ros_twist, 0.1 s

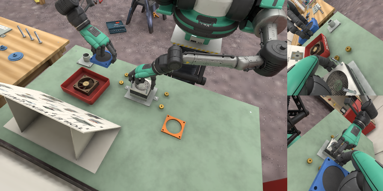R 405 -385 970, 1 0 -100, 9 100 0, 79, tips 16 0 125, 24 94 126, 7 94 125, -10 43 56, -22 42 51. L 424 -195 888, 4 -2 -100, 9 100 -1, 79, tips 15 -2 125, 24 -96 126, 6 -95 125, -10 -42 56, -22 -41 51. Camera 878 -85 1421, -59 -13 -80, -30 95 7

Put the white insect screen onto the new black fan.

right_twist: {linear: {x: 0.000, y: 0.000, z: 0.000}, angular: {x: 0.00, y: 0.00, z: 0.00}}
right_gripper: {position: 0.064}
right_thumb: {thumb_x: 0.000, thumb_y: 0.000, thumb_z: 0.000}
right_index: {index_x: 0.000, index_y: 0.000, index_z: 0.000}
right_middle: {middle_x: 0.000, middle_y: 0.000, middle_z: 0.000}
right_ring: {ring_x: 0.000, ring_y: 0.000, ring_z: 0.000}
right_little: {little_x: 0.000, little_y: 0.000, little_z: 0.000}
left_twist: {linear: {x: 0.000, y: 0.000, z: 0.000}, angular: {x: 0.00, y: 0.00, z: 0.00}}
left_gripper: {position: 0.064}
left_thumb: {thumb_x: 0.000, thumb_y: 0.019, thumb_z: 0.006}
left_index: {index_x: 0.000, index_y: 0.000, index_z: 0.000}
left_middle: {middle_x: 0.000, middle_y: -0.013, middle_z: 0.001}
left_ring: {ring_x: 0.000, ring_y: 0.000, ring_z: 0.000}
left_little: {little_x: 0.000, little_y: 0.000, little_z: 0.000}
